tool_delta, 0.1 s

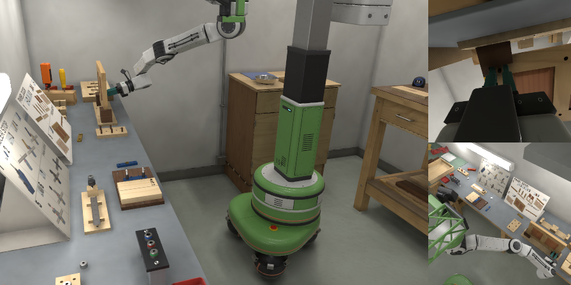R -581 550 1992, -90 26 -34, 35 0 -94, 17. Base. Camera 622, 1 38 92, 100 -4 0

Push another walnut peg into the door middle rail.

R502502480499501499500 B500500500
